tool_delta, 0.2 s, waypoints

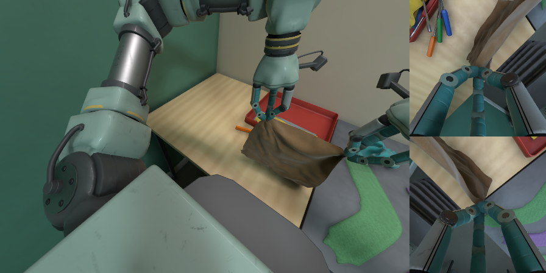R 322 251 161, -15 98 12, 90 19 -38, 0, tips 0 -3 146, 9 2 150, -5 6 149. L 172 251 287, 15 98 -12, 53 -18 -83, 0, tips 0 7 147, 7 -1 148, -9 -4 149. Base. Camera 482, 0 77 64, 100 0 0

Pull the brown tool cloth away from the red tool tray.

R506500479502500501516t500514492i476489484m521485485 L507503480497501498510t500486492i480510486m523512486 B500500500
